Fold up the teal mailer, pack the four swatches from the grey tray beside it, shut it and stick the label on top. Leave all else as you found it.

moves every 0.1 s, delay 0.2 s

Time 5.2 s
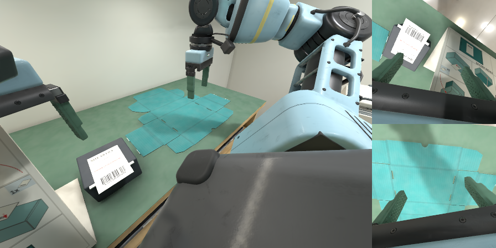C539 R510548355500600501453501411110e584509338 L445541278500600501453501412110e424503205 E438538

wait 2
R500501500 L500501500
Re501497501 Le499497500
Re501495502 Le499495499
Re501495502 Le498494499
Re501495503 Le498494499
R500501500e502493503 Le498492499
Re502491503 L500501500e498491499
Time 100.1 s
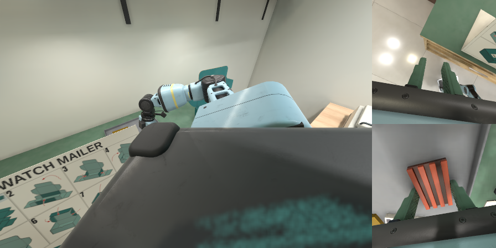C542 R446633367484597484570500429058e528559370 L389587200467590527564500577030e424543110 E427541

hold
R500485500
R502469500500501500500
R511459502500506500500
R524459504500512500500
R540469508500518500500
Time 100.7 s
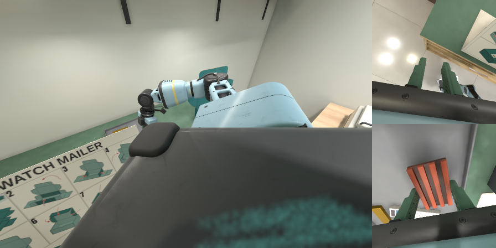C542 R447624367484597484569500427057e530557370 L389587200467590527564500577030e424543110 E427541

R551481511500523500500
R556487513500526500500e555472482
R556487514500526500500
R555486516499526500500
R555486518499525500500
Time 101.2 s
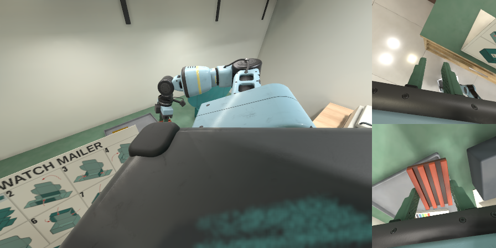C542 R471611373479597493535501406057e553544364 L389587200467590527564500577030e424543110 E427541

R555486520500525500500
R555488521500525499500e535484469
R555492523500524499500
R555496525500524500500
R555499527500524500500
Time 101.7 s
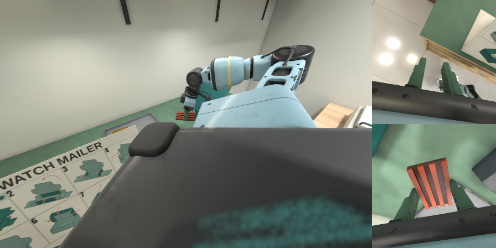C542 R498605382477597502492500400057e577531348 L389588200467590527564500577030e424543110 E427541

R554499527500524499500
R553499528501524499500e513498483
R553500529501523500500
R553500530500522500500
R552500530500522499500
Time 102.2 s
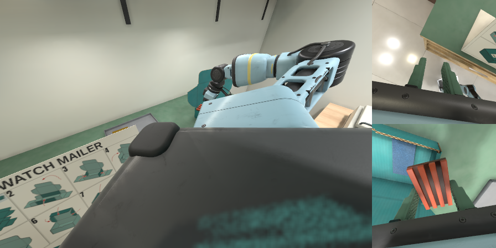C542 R530604397481597512445500416057e587527336 L389588200467590527564500577030e424543110 E427541

R546500528500520499500
R539499525501517499500
R536500524501515499500
R533500522501514500500
R521500514500509500500
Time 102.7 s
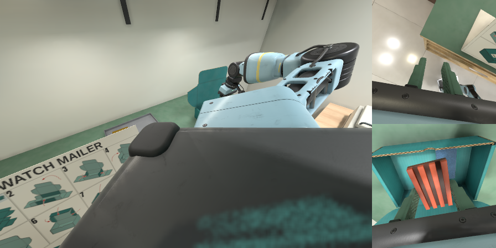C542 R555604412487597518419500442057e589528334 L389588200467590527564500577030e424543110 E427541

hold
hold
hold
R496515507500499500500
R493532514500498500500
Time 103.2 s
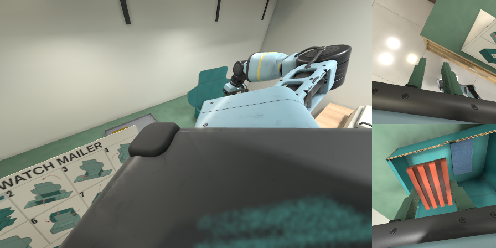C542 R562604417489598519413500451057e588530335 L389588200467590527564500577030e424543110 E427541

R493542513500498500500
R496543508
R499538503
R500532500
R500526499
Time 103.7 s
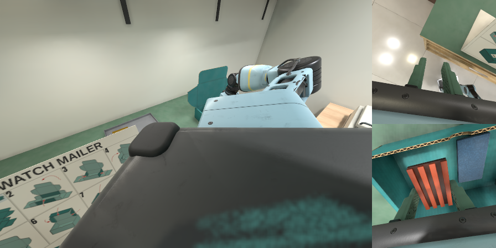C542 R560622422488598519414499449057e584538343 L389588200467590527564500577030e424543110 E427541

R500520500501499499511
R500511500
R500504500500500500500
hold
hold
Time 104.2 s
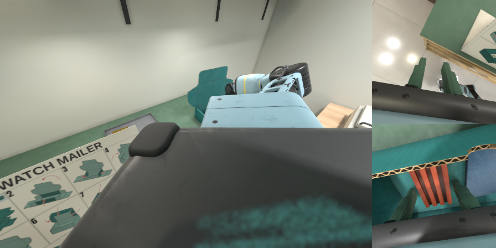C542 R560633422489597519414500448068e582543346 L389588200467590527564500577030e424543110 E427541

hold
R501481499
R501461497
R502447494
R498443492
R483453485498502500500
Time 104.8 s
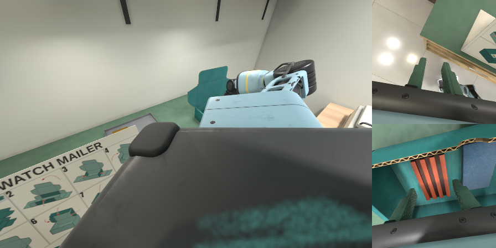C542 R560625422489597519414500449068e584539343 L389588200467590527564500577030e424543110 E427541

R466468476497503499500
R452484471496503498500
R445496470495503498500
R443501470495503498500e486492512
R443501470495503498497
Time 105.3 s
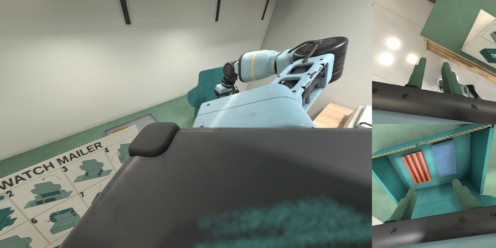C542 R548604412491598517412501452068e585525338 L389588200467590527564500577030e424543110 E427541

R443500471495504499500
R442501472495504499500
R441502473495503498500
R441503473495503498500
R441505474495504499500
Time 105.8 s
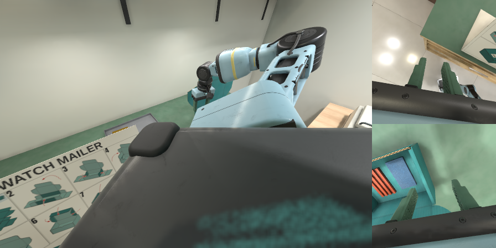C542 R517604396496600509409500458065e575522347 L389588200467590527564500577030e424543110 E427541

R441507476495504499500
R441509477495504498500
R441511478495504498500
R440513478495504498500
R440513479495504499500
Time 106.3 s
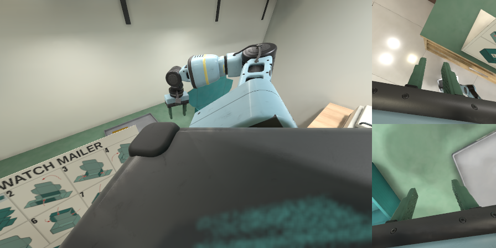C542 R485606382500600500407500464065e556534362 L389588200467590527564500577030e424543110 E427541

R440513481495503499500
R439512482495503498500e439543503
R438508482495504498500e436533497
R438503484495504499500e436526491
R444502486495504499500
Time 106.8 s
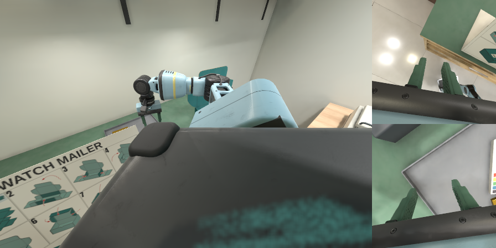C542 R452613372504599489404500471065e527561369 L389587200467590527564500577030e424543110 E427541

R449501489496503499500
R453501491496503499500
R458501493497503500500
R474501496498502500500
R492500499
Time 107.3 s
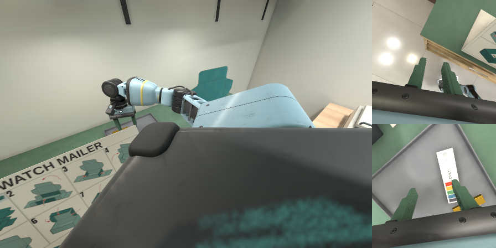C542 R422614365505598480403501477065e494570362 L389588200467590527564500577030e424543110 E427541

hold
hold
hold
hold
R500517495500497500500
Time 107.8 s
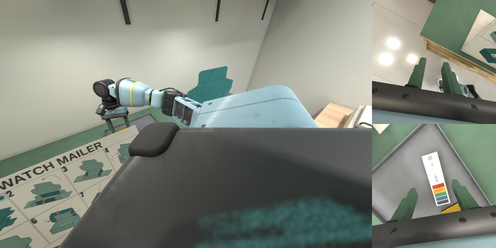C542 R415614364505597478402500479065e487570359 L389588200467590527564500577030e424543110 E427541

R501532491500495500500
R502536491500496500500
R501529495500497501500
R501525497
R501520499
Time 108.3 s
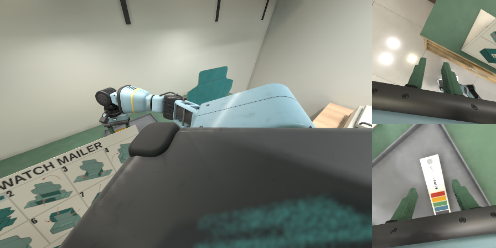C542 R416624362506597478403500474065e488575358 L389588200467590527564500577030e424543110 E427541

R500512500
hold
hold
R500501500501500500464
hold
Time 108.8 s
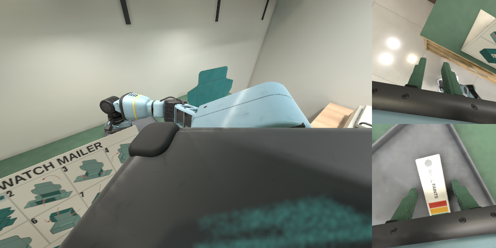C542 R416633361506597478404500473065e488578357 L389588200467590527564500577030e424543110 E427541

hold
hold
hold
hold
hold
hold
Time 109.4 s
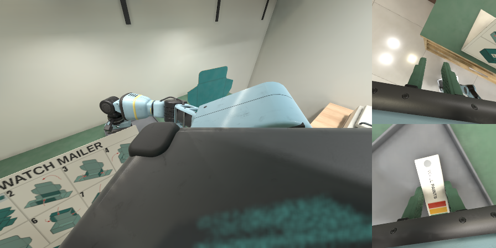C542 R416633361505598479404499473039e488578357 L389588200467590527564500577030e424543110 E427541

R500484501
R501467500e501485506
R507451499499502500500e509480511
R516447497499506500500e517481514
R527448495500509500500
R537452494500512500500
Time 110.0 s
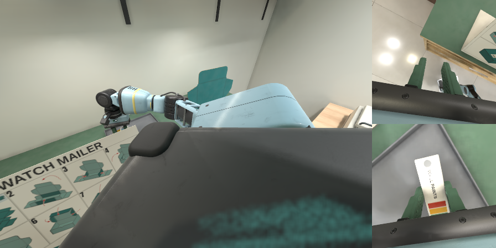C542 R417620361505598479403500474039e490573360 L389588200467590527564500577030e424543110 E427541

R546462495499514499500
R551470497499516499500
R555477501499517499500
R558481504499517500500
R559482507499517500500
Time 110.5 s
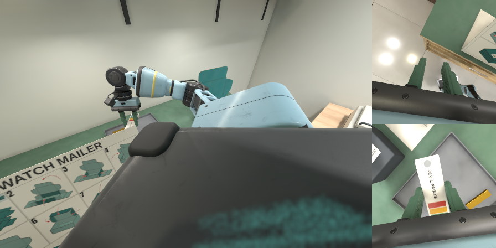C542 R435599358501598478400500494039e512564368 L389588200467590527564500577030e424543110 E427541

R558482510499517500500
R557482514499517500500e566449483
R557483517500517500500
R557484521500516500500
R556486524500515500500
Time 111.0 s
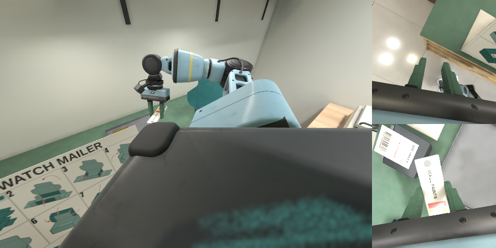C542 R469588362494597479404500528039e549542366 L389588200467590527564500577030e424543110 E427541

R554489526500515500500
R554492527500515499500
R554496529500514499500e529490473
R554501531500514499500e523496477
R553507533500514500500
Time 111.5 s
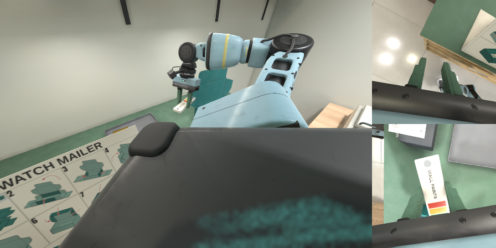C542 R499582375487597481416500555039e573524349 L389588200467590527564500577030e424543110 E427541

R551511534501513500500
R549512534501512499500
R546514533501511499500
R539519529501510499500
R532523525500508499500
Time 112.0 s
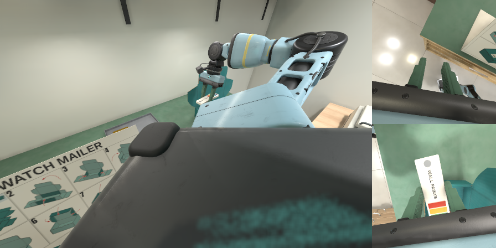C542 R527585392483597484433500574039e583523340 L389587200467590527564500577030e424543110 E427541

R528524524500507499500
R528524524501507499500
R529524523501507499500
R526523521500506499500
R516514513500504499500
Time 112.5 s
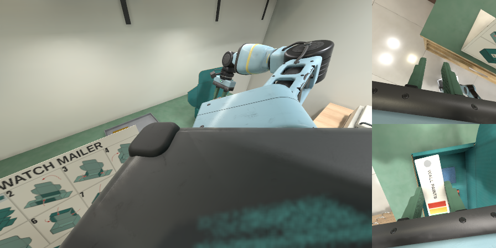C542 R546597406481597487445500584039e582529342 L389588200467590527564500577030e424543110 E427541

hold
R500500500501500500500
hold
R498502501
R491514503
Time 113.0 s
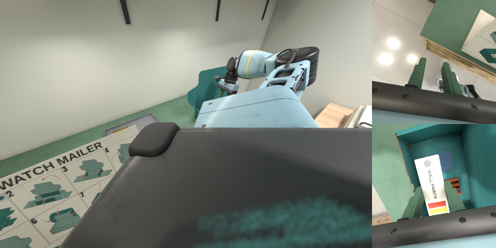C542 R553604412481597489451500587039e580532345 L389588200467590527564500577030e424543110 E427541

R485528505
R489537504
R496539502
R500535500
R500528500
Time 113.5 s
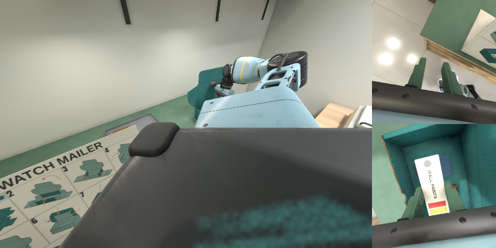C542 R549614414480597489451500587039e577537349 L389588200467590527564500577030e424543110 E427541

R500522500
R500518500500500500511
R501510500
R501503500
hold
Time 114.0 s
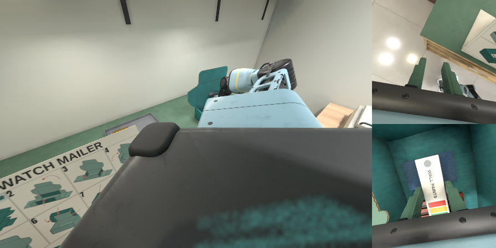C542 R548628414480597489451500587041e574542352 L389587200467590527564500577030e424543110 E427541

hold
hold
R500482499
R501464498500500500504e511487489
R502451494e514482485
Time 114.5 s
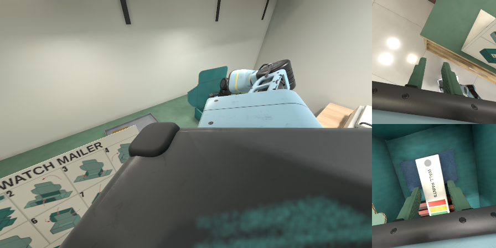C542 R548629414480597488451500587050e574543353 L389588200467590527564500577030e424543110 E427541

R498446490500499500513e514478484
R485452481500495499500e512476484
R470463473501491498500e509478485
R459476467501489497500
R454483465501487497515
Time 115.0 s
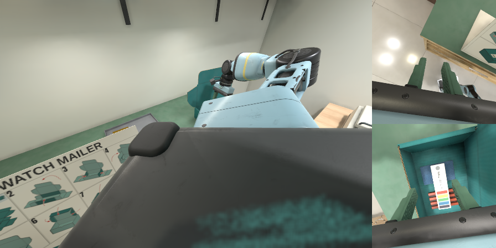C542 R544604408482598489446500584065e580533345 L388588200467590527564500577030e424543110 E427541

R452488465502486498500
R450492466502486498500
R449494467502486498500
R448496468502485498515e485503516
R447499470503485498500e480508521
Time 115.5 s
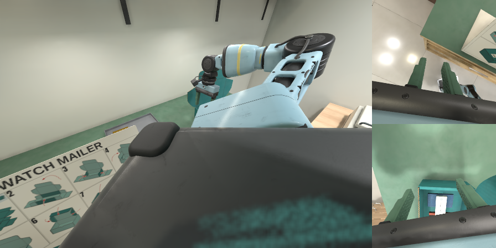C542 R522596391490599490429500571080e580525343 L389588200467590527564500577030e424543110 E427541

R446503473503484498516e473512525
R445506474503483498500e467517529
R445507475504483498500e462523530
R444508478504483499500
R444512481504483498500
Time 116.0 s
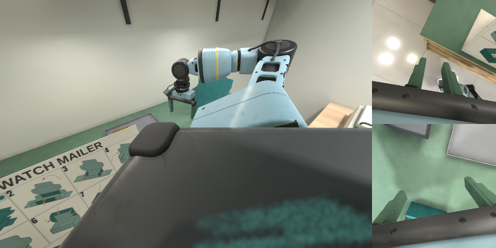C542 R490597374497600495410500544110e567529355 L389588200467590527564500577030e424543110 E427541

R442511485505482499500
R441513488505481499500
R441512492505481500500
R440510495505480500500
R439507499506479500500e439530497
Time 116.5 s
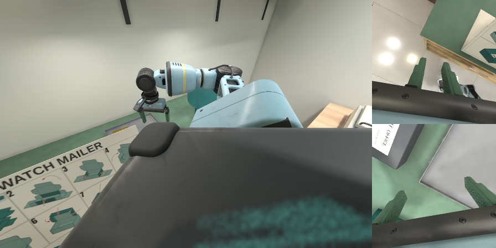C542 R463602366501600503401500515110e539550369 L389588200467590527564500577030e424543110 E427541

R438506503507479501500
R439506509507479502500
R441509514506478502500
R450511518505481502500
R457514519505484502500
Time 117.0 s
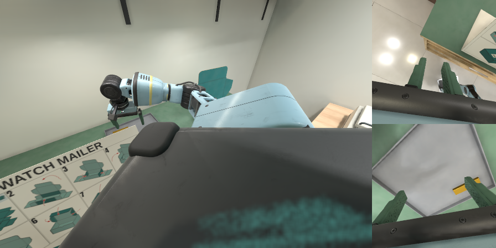C542 R426606367496599513404500473110e506567367 L389588200467590527564500577030e424543110 E427541

R462516520505485503500
R465515519504486503500
R479509513503491502500
R493503506
hold
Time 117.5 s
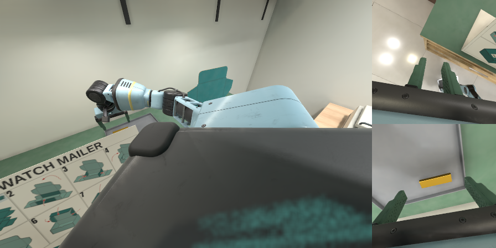C542 R406613376489598518415500448110e488570360 L389588200467590527564500577030e424543110 E427541

hold
hold
hold
R496515509
R493530518
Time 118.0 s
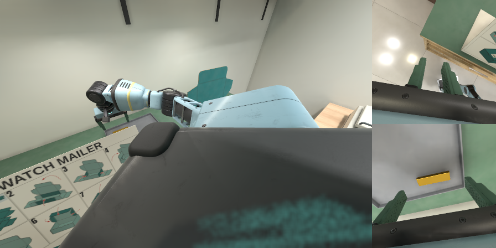C542 R404614377488597519416500446110e487570359 L389588200467590527564500577030e424543110 E427541

R493535518e490507493
R495530513
R498526507
R499522502
R500513500
